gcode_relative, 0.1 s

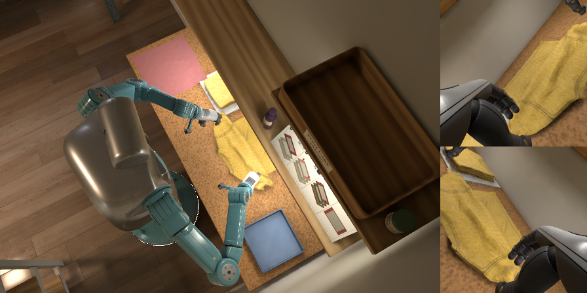R 399 -295 107, 0 0 -100, 96 27 0, 41, tips 15 19 124, 21 75 125, 4 75 125. L 426 32 112, 0 0 -100, -92 39 0, 41, tips 15 -19 125, 21 -75 125, 4 -75 125. Base. Camera 108 -497 1698, 17 25 -95, 81 -59 -1

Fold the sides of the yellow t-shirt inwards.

T1 G91 G1 X2.6 Y5.6 Z-9.8 A-0.1 B-0.2 C-0.2 S40.9
T2 G91 G1 X0.1 Y-10.9 Z-10.9 A0.1 B0.1 C0.0 S40.2
